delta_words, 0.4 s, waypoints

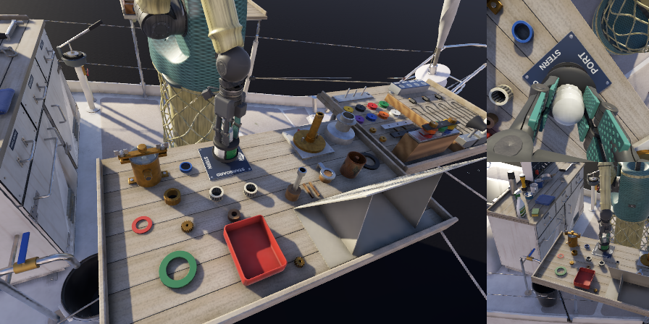R 9 512 621, 0 100 1, 57 -1 82, 38. Base. Camera 629, 9 71 70, 99 -12 0

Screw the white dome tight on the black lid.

R down 1 cw 1 open 21 B500500500
